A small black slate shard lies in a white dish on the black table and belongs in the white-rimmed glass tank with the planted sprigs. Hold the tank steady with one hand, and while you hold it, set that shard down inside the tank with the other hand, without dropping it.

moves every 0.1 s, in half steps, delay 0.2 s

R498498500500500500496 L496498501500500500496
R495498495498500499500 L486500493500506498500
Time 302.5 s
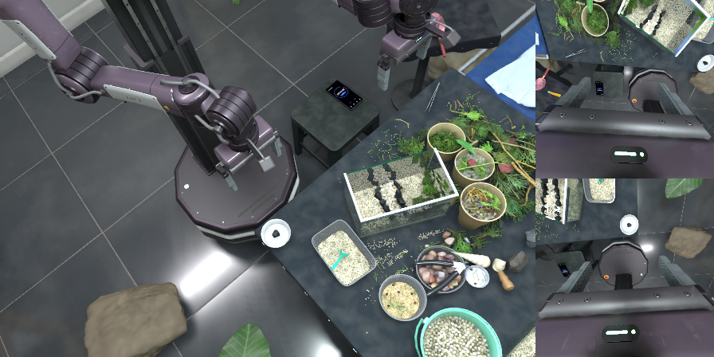C562 R464696355500600500423500436110e382650393 L547694410500600500423500436110e479648464

R488496486495498495488 L470502481501516498490
R479496474490496492500 L453502468501524496500
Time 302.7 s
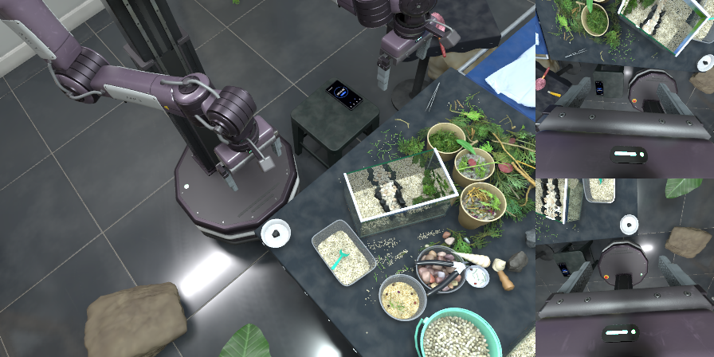C562 R464695355500600500423500436110e382650393 L547694410500600500423500437110e479648464

R472494464485496489491 L441504461501532496494
R469492456484496485500 L434506457501536496500
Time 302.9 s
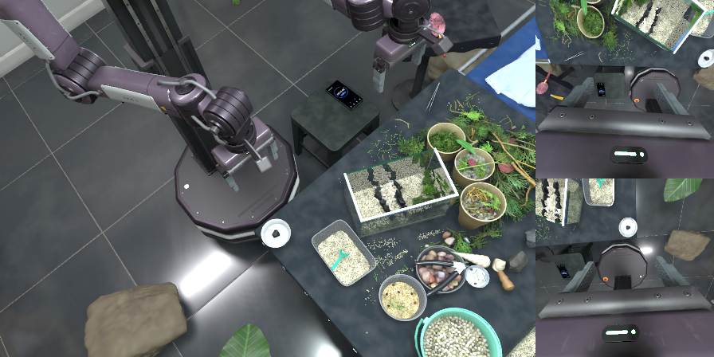C562 R463695353502600497424500435098e381651393 L543695407501600501418501443100e478649464

R470490454482494486491 L433506455501536496494
R470492454482494486500 L433506455501536496500
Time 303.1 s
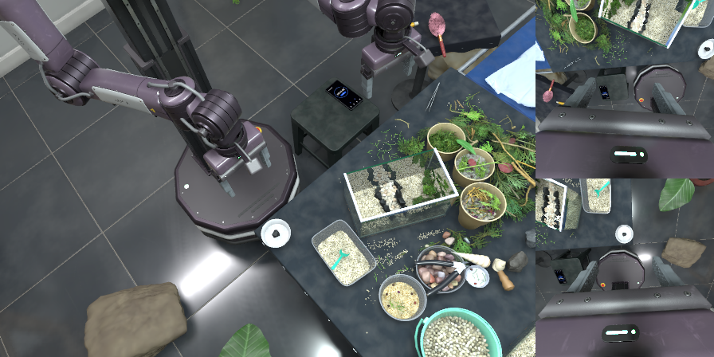C562 R460695348507599491425499434089e376651392 L536696402503600501411503454094e476649465

R470492454482494486491 L436506456501536494494
R471492456482494486500 L436506456501536496500
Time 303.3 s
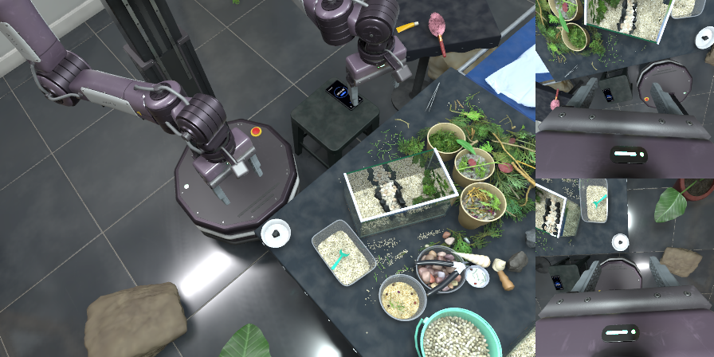C562 R457694343512598485426499433080e371651393 L529696397505600501406505467088e474650466

R470490454482496486491 L436506456501536496495
R470490454482496486500 L435506454499536496500
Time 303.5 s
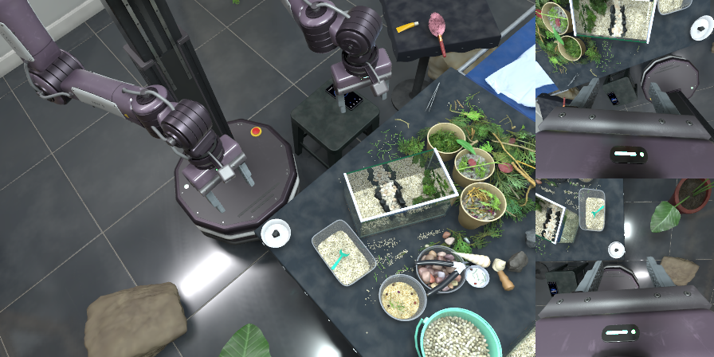C562 R454693337518596479428499431071e367651395 L522698392507600501402507480082e473650467

R471490456480494486492 L436506456499536496494
R471490456480494486500 L436506456501536496500
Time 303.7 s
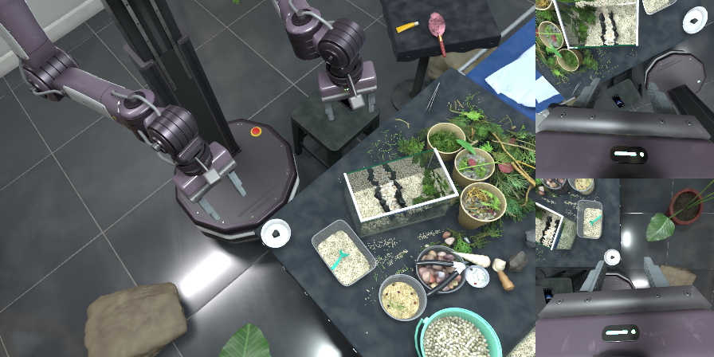C562 R451692332524593473429498430062e363651397 L515698387509600500401509494077e472650466

R471490456482496484491 L436506456501536494494
R471490456482496486500 L436506456501536496500
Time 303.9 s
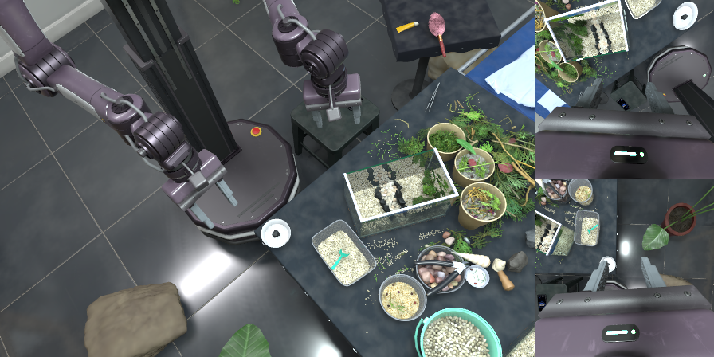C562 R448691327529590467430496428054e360650400 L508699382511599499401511508071e471650466

R471488458482494486494 L438506456501536496494
R474490461483494488500 L437506454499536496500
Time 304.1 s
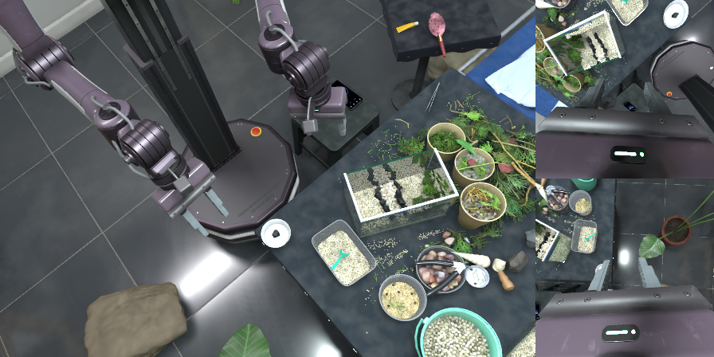C562 R444690322535585462431496428045e359650404 L501700376513599498403513522065e472650464

R477492466485496489497 L436506456501536496494
R482494476489498490500 L436506456501536496500
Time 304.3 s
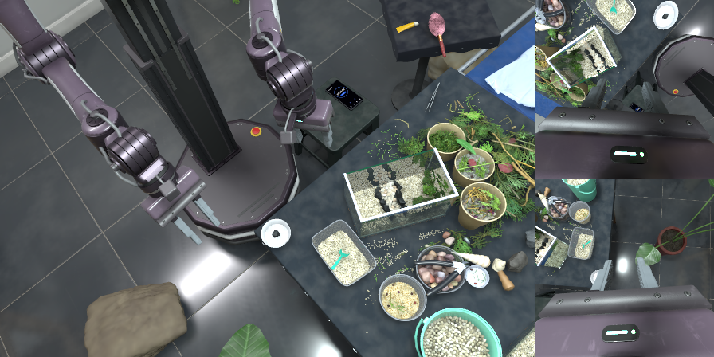C562 R441689317541581457433494426039e359650407 L494701371514599497408514535059e472650462

R485494483492498494500 L436506456501536496494
R491494490495498497500 L436506456499536496500
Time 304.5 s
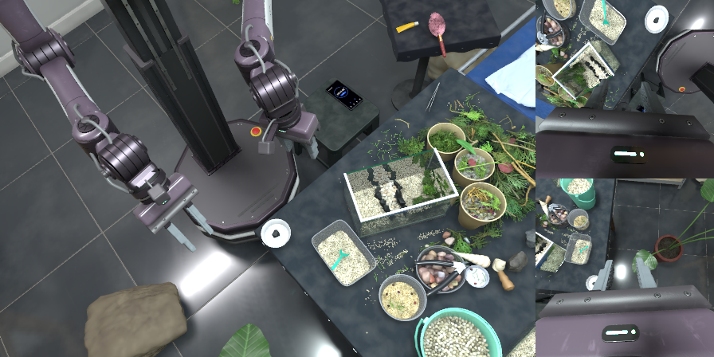C562 R439688313544577453434493426036e358649409 L487702366515599495414516548053e471649459

R497496497498500499500 L436506456499536496495
L438506458501536496500
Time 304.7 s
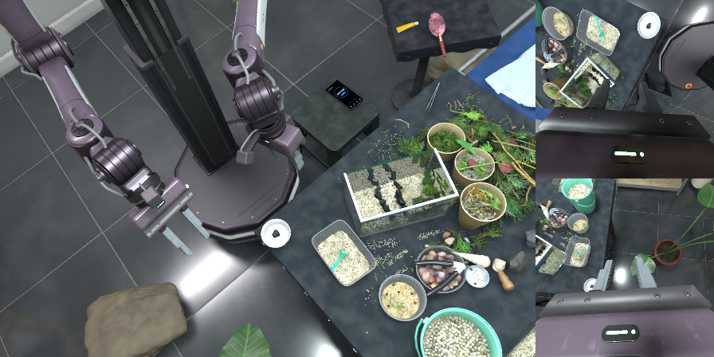C562 R438688311546575452434493425036e358649410 L480703361516598494421517560047e470649455

L440504457501534496497
L448504465499530496500
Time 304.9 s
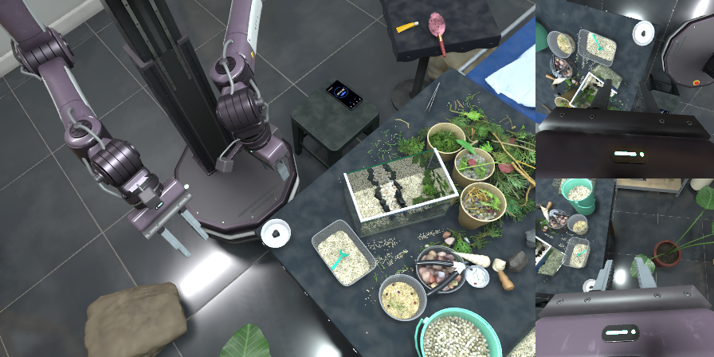C562 R438687311546574452434493425036e358649410 L475703357517598492428518567042e469648451

L461502475500522498500
L476502487500512500500
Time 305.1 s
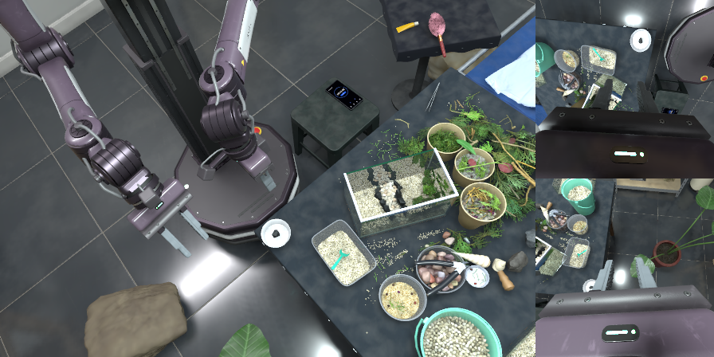C562 R438688311546574452434493425036e358649410 L466704350518598490441519578039e468647447

hold
hold
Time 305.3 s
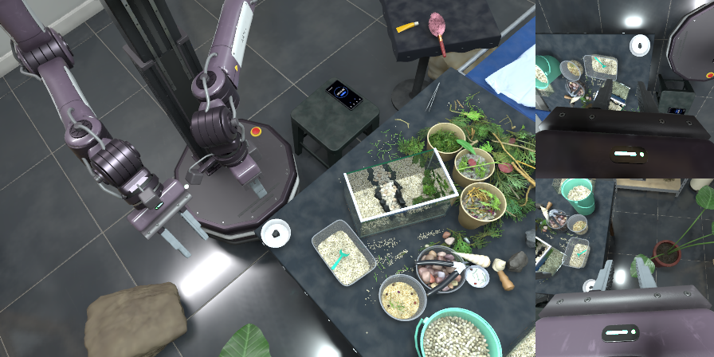C562 R438688311546574452434493425036e358649410 L463705348518598489447519582039e467646444

hold
hold
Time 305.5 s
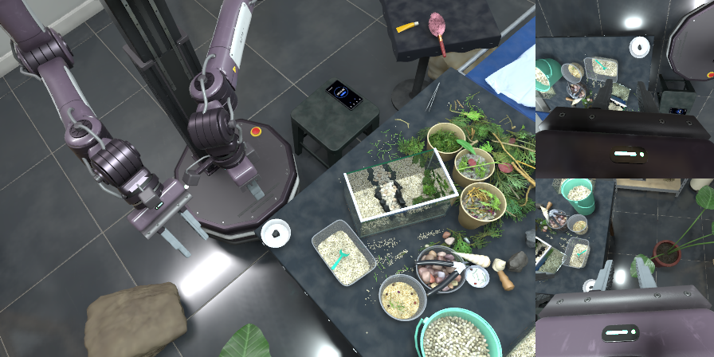C562 R438688311546574452434493425036e358649410 L462705347517598488447519583039e466646443

hold
R499498504 L501496504
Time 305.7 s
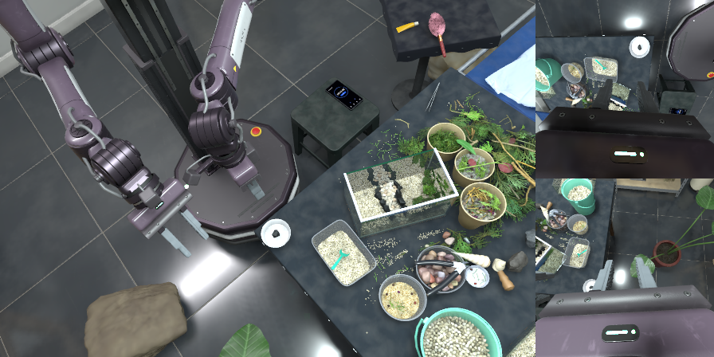C562 R438688311546574452434493425036e358649410 L462705348517598488447519583039e466646443

L501496506
hold
R501498504
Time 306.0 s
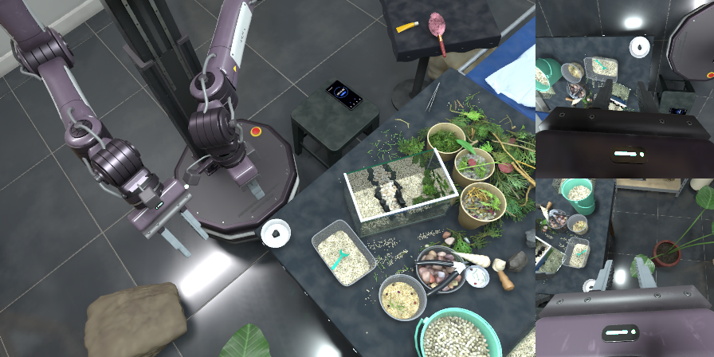C562 R438688311546574452434493425036e357649410 L462705348517598488447519583039e466646443

hold
L499500502
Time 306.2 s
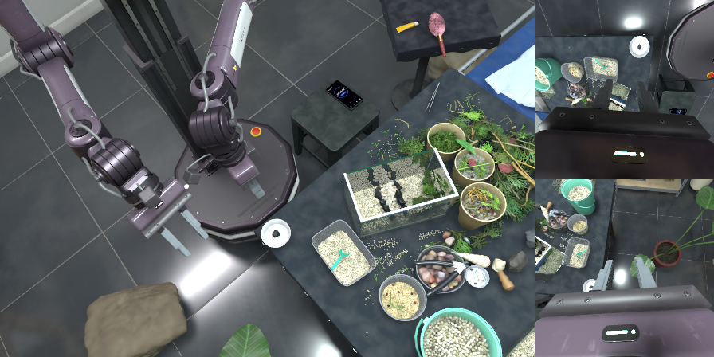C562 R438687311546574452434493425036e357649410 L462704348517598488447519583039e466646444

R500504502 L499504502
R500512502e503514497 L500512502e493512496
R501520504e504528499 L500522502e495526495
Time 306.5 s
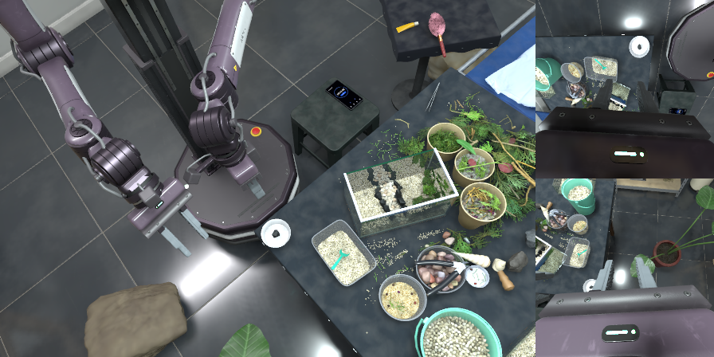C562 R438687311546574452434493425036e357649410 L462705348517598488447519583039e466646444

R501528504e504536499 L499530504e500534498
R500536502e501538498 L500536502e500536498
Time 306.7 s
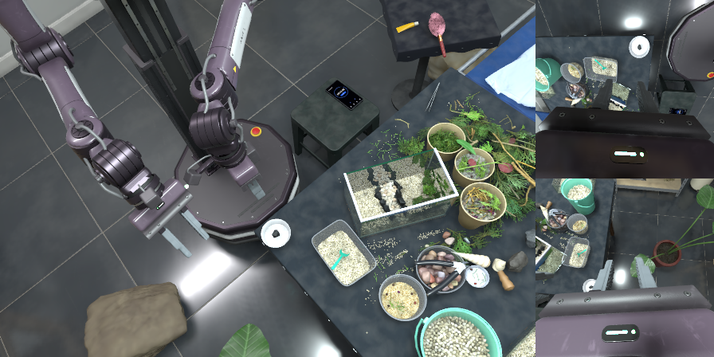C562 R438688311546574452434493425036e357650410 L462705348517598488447519583039e466647444

R500544502e499540496 L500544502e497538497
R499548502e499540496 L500548502e497540497
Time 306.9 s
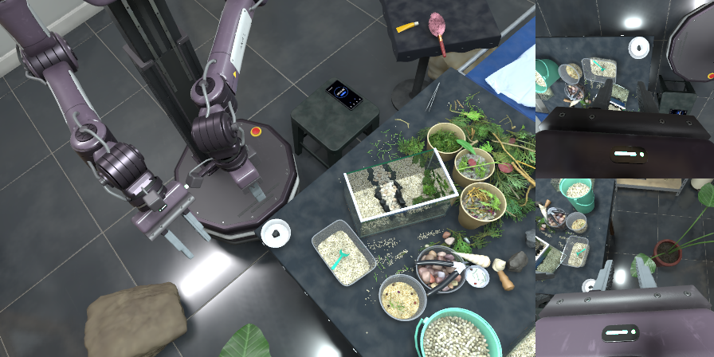C562 R438692311546574452434493425036e358654410 L462709348517598488447519583039e466651444

R499544502e501542498 L501544504e498540499
R501540504e501542498 L501540504e500540498
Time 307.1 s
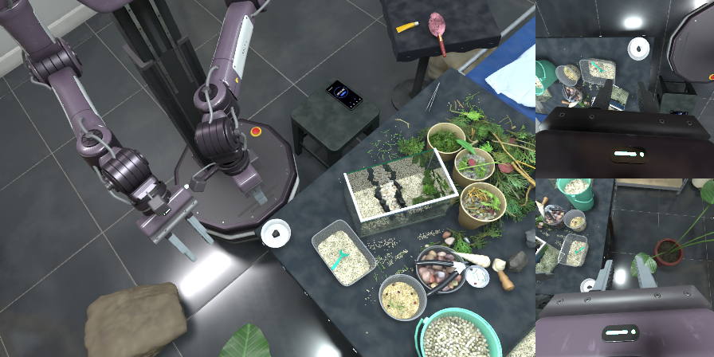C562 R438697311546574452434493425036e357658410 L462715348517598488447519583039e465655443

R501538504e501542498 L499538502e500540498
R500540502e501542498 L500540502e500540498
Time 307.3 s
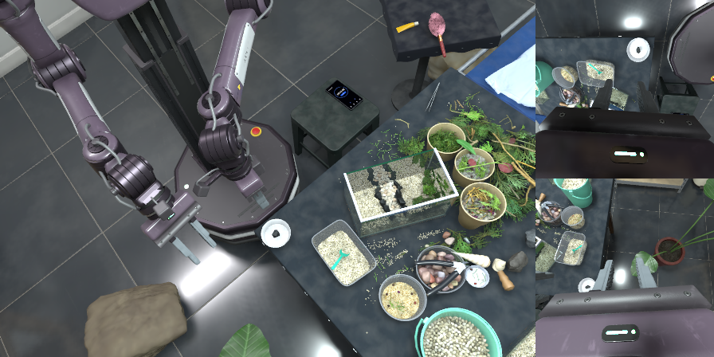C562 R438703311546574452434493425036e357663410 L462720348517598488447519583039e465660444

R500538502e503542497 L500538502e500540498
R500538502e501542498 L500538502e500540498
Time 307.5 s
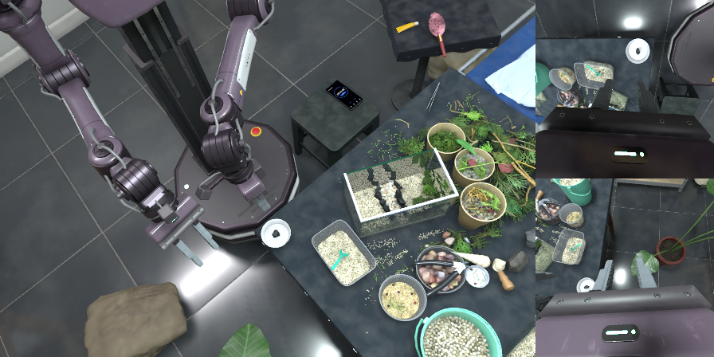C562 R438707311546574452434493425036e357667410 L462724348517598488447519583039e465664444

R499538502e501542498 L501540504e498540499
R499538504e501542498 L501538504e500540498
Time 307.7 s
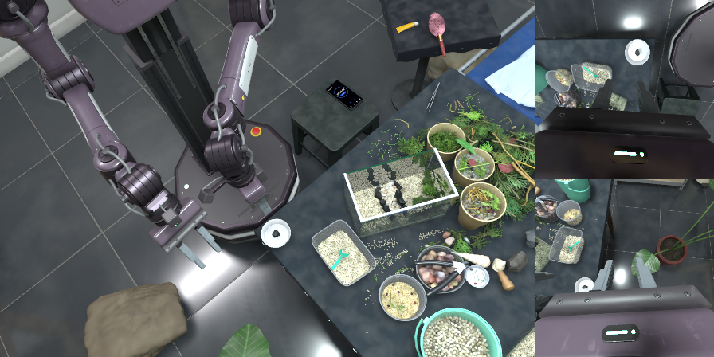C562 R438712311546574452434493425036e357672410 L462729348517598488447519583039e465669443

R501540504e501542498 L499538502e500540498
R500538502e503542497 L500538502e500540498
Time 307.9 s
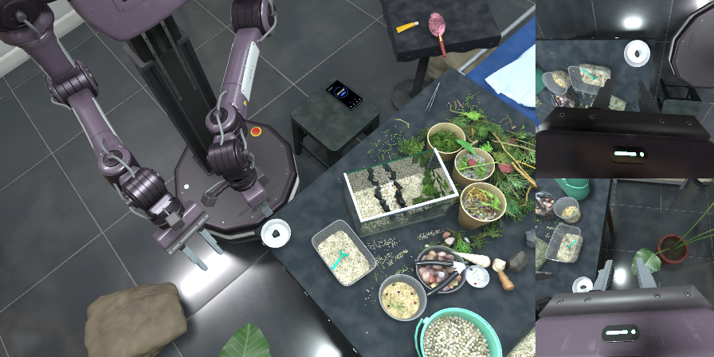C562 R438717311546574452434493425036e357676410 L462734348517598488447519583039e465673444

R500538502e503542497 L500540502e500540498
R500536502e501542498 L500538502e500540498
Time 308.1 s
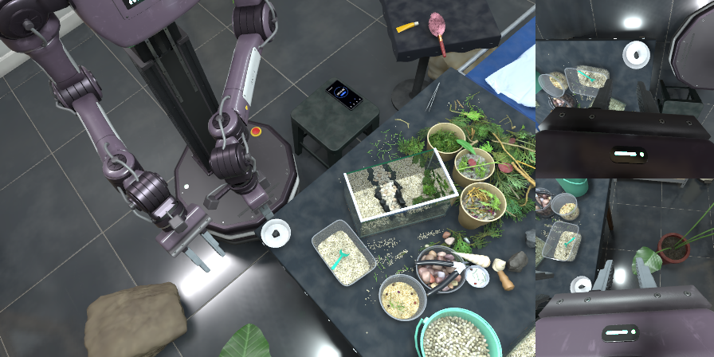C562 R438721312546574452434493425036e357681410 L462738348517598488447519583039e465678444

R501538504e501542498 L500538502e500540498
R500540502e501542498 L500538502e500540498
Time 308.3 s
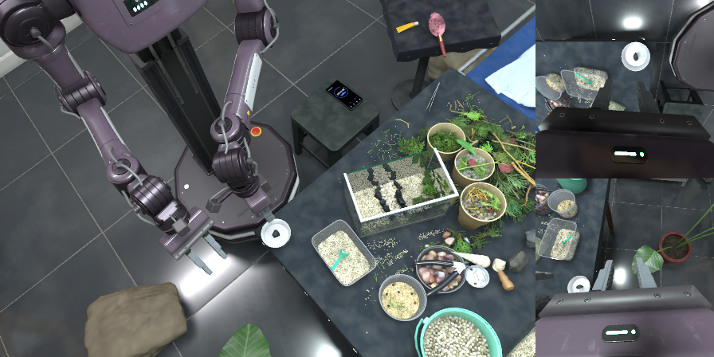C562 R438724311546574452434493425036e357686410 L462742348517598488447519583039e465682443

R500540502e501542498 L501540504e500540498
R500536502e501542498 L500538502e500540498
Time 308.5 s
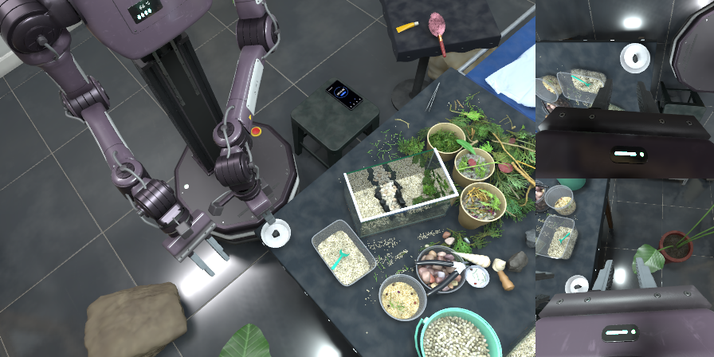C562 R438730311546574452434493425036e357690410 L462747348517598488447519583039e465687443

R499538502e502542500 L499540502e498540499
R499540502e502542500 L500538502e498540499
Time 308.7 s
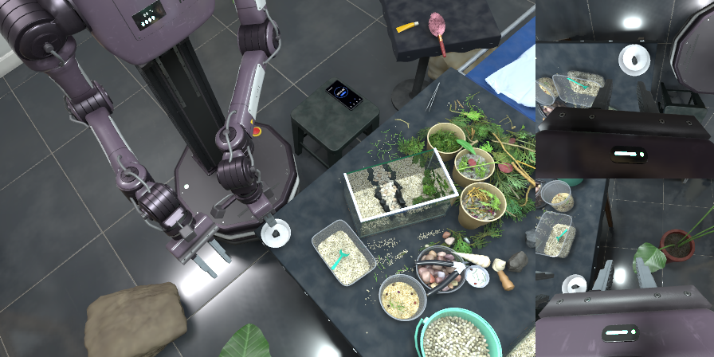C562 R438735311546574452434493425036e357695410 L462752348517598488447519583039e465692443

R501540504e501542498 L500540502e500540498
R501540504e501542498 L500540502e500540498
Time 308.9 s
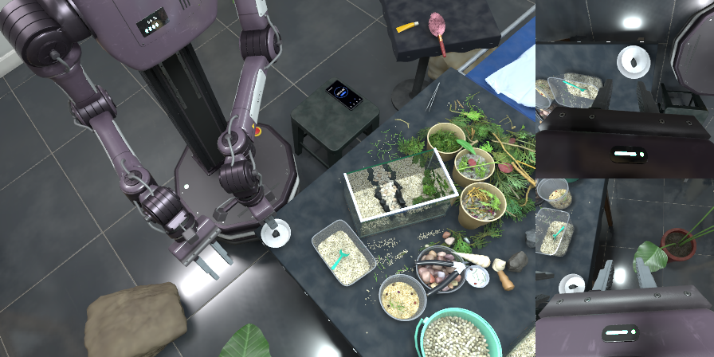C562 R438739311546574452434493425036e357699410 L462756348517598488447519583039e465696443

R500538502e501542498 L501538504e500540498
R500534502e501542498 L499534502e500540498
